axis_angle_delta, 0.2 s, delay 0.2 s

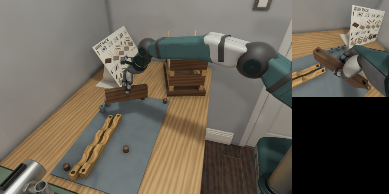R 190 748 925, -40 10 -91, 71 67 -23, 20, tips 15 29 123, 21 63 124, 4 63 125. Base. Camera -412 386 1403, 73 32 -60, 38 -92 -3

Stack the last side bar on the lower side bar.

position: -0.1 0.0 0.6; rotation: 0.21 -0.55 0.81 8.7; gripper: 0.5; thumb: 0.2 1.8 -0.6; index: 0.0 -1.4 -0.5; middle: 0.0 -0.7 -0.3
base: 0.0 0.0 0.0
